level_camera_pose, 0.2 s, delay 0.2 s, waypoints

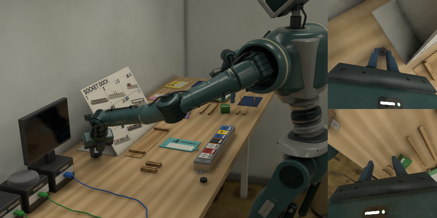R 291 656 2058, 1 100 0, -61 1 79, 52. L -285 732 1633, -20 85 49, 92 0 38, 23. Base. Camera 757, -1 32 95, 100 2 0
R573664765501600500439501579052 L429683658480585549592500538023 B500500500

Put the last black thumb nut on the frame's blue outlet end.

R566664746501600500439501579062 L432668656484590542598510517000
